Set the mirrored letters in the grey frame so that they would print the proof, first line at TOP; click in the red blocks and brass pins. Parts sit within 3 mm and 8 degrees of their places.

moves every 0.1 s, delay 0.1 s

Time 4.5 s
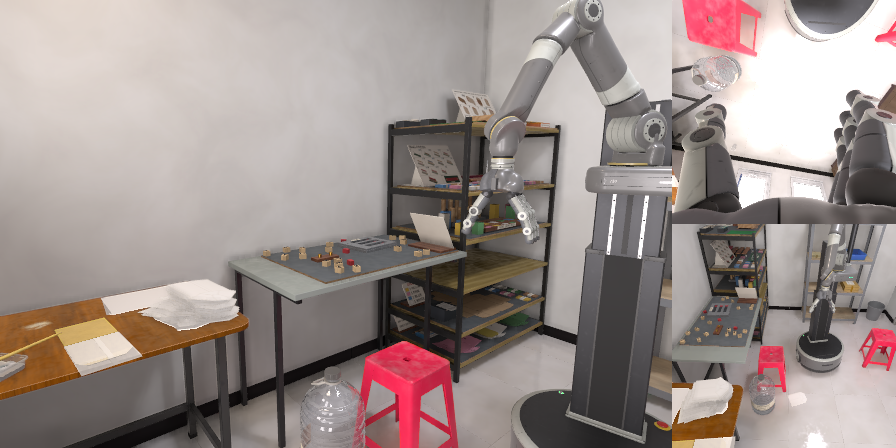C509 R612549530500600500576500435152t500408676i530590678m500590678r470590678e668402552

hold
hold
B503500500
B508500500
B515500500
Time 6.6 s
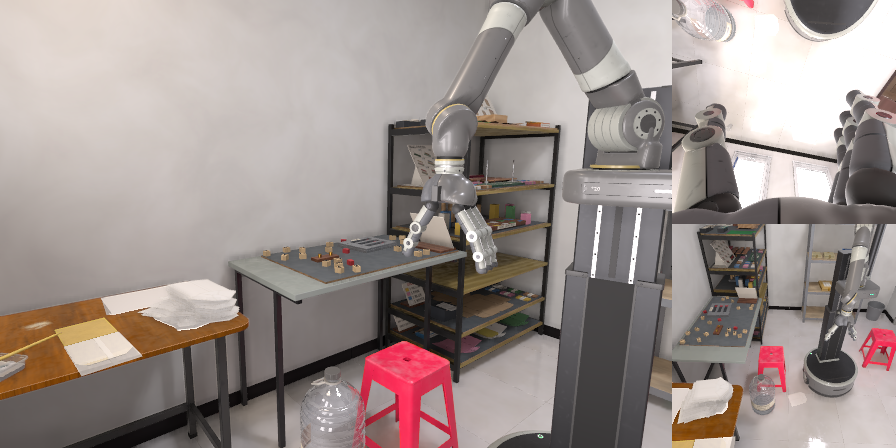C509 R554549461500600500576500435152t500408676i530590678m500590678r470590678e612402487

B570500500
B569500500
B568500500
B565500501
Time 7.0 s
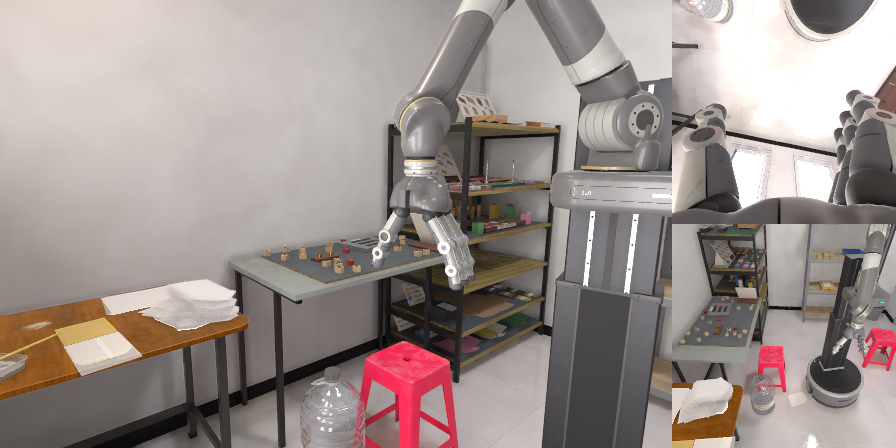C509 R531549434500600500576500435152t500408676i530590678m500590678r470590678e587402457

B563500501
B559500500
B555500500
B551500500
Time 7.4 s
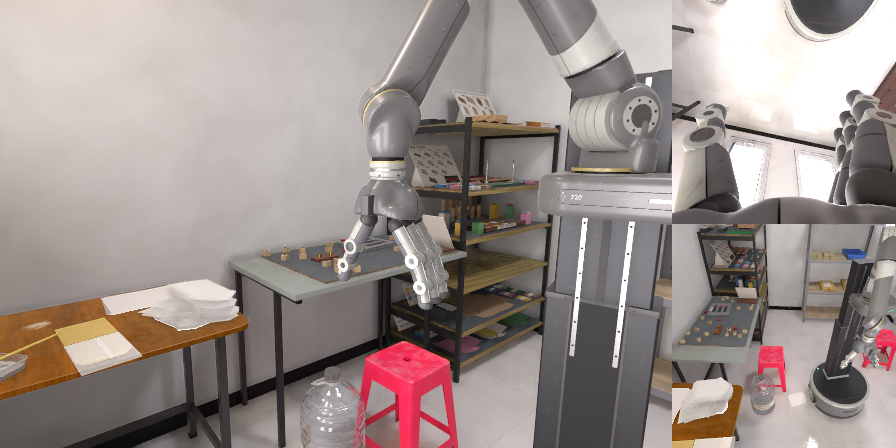C509 R516549416500600500576500435152t500408676i530590678m500590678r470590678e574402441

B547500500
B542500500
B536500500
B530500500
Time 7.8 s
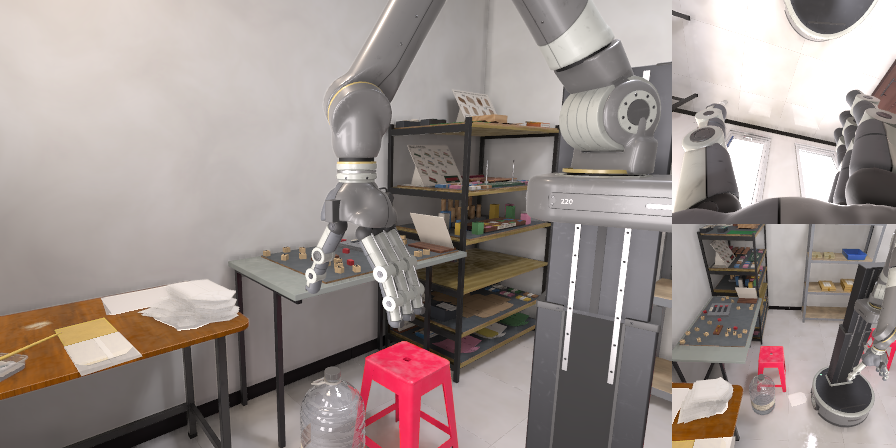C509 R503549400500600500576500435152t500408676i530590678m500590678r470590678e560402425

B525500500
B519500500
B512500500
B506500500
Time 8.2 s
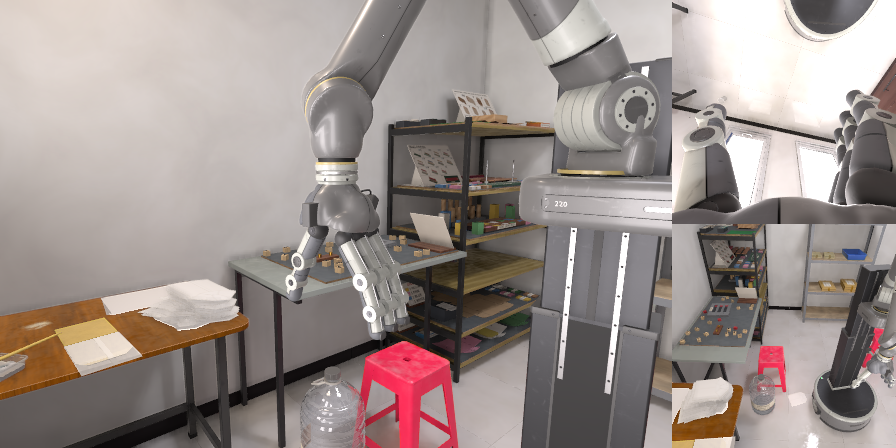C509 R496549392500600500576500435152t500408676i530590678m500590678r470590678e552402415

B503500498
B504500494
B508500489
B512500484
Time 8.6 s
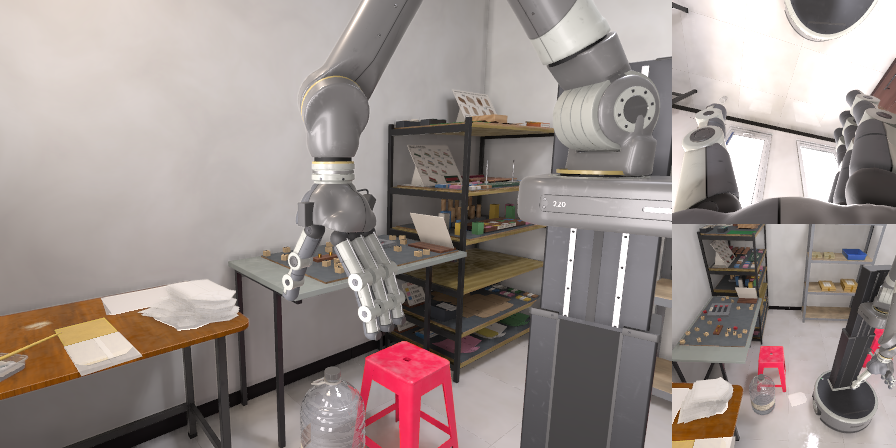C509 R495549393500600500576500435152t500408676i530590678m500590678r470590678e551402415

B516500478
B520500472
R499500501 B524500467
B528499462
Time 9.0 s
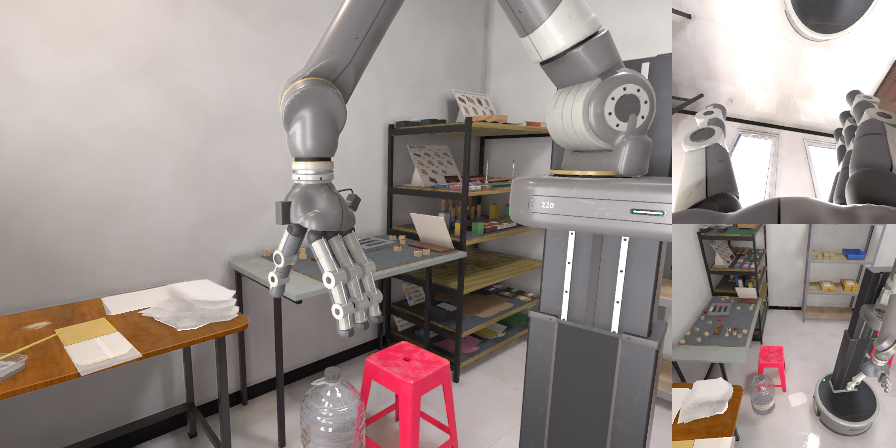C509 R487549396500600500571500429152t500408676i530590678m500590678r470590678e545402414

B531499457
B535499454
B538498450
B541498444
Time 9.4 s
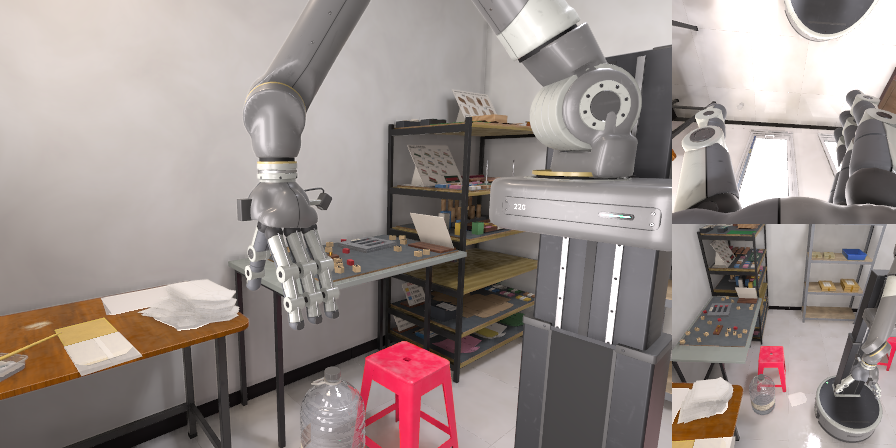C509 R472549404500600500561500420152t500408676i530590678m500590678r470590678e534402414

B544498441
R500500501 B547497438
B550497433
B552497431
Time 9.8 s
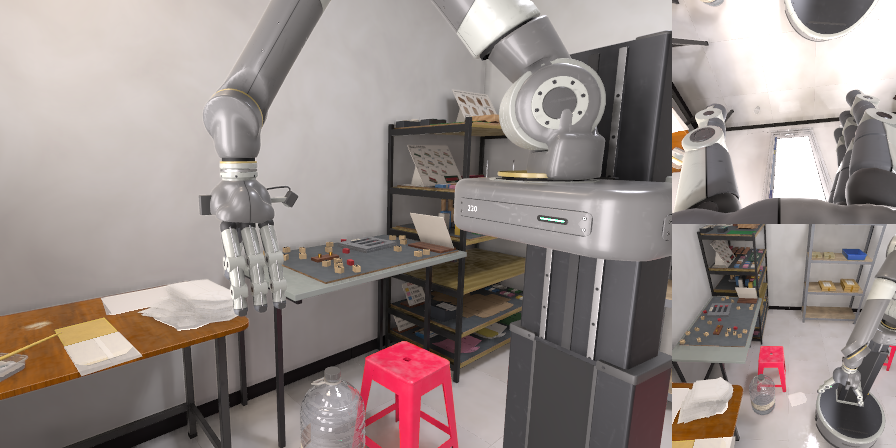C509 R455549418500600500544500410152t500408676i530590678m500590678r470590678e517402416

B554496429
B556496425
B558496424
B560496422
